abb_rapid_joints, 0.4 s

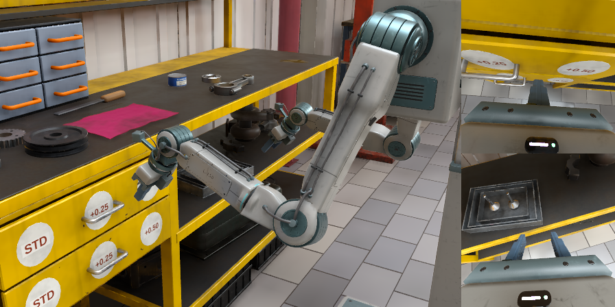R joints 9 12 91 4 -59 13, 645 -356 147, 64 -12 -76, -18 -98 0, 50. L joints 12 24 100 22 -76 5, 633 392 240, 58 1 -82, 2 -100 0, 0. Torso joints 711. Camera -221 1315 816, 50 -80 -35, -85 -53 0
T_ROB_R: MoveAbsJ [8.6,12.4,90.7,4.4,-58.9,12.5], vmax, fine, tool0;
T_ROB_R: g_MoveTo 50.4;
T_ROB_L: MoveAbsJ [12.2,23.8,99.9,21.6,-75.9,5.2], vmax, fine, tool0;
T_ROB_L: g_MoveTo 0.0;
Set_torso [711.3];

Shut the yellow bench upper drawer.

T_ROB_R: MoveAbsJ [8.7,12.4,90.4,4.4,-58.8,12.5], vmax, fine, tool0;
T_ROB_L: MoveAbsJ [5.0,29.4,111.3,24.7,-78.7,11.6], vmax, fine, tool0;
T_ROB_L: g_MoveTo 53.1;
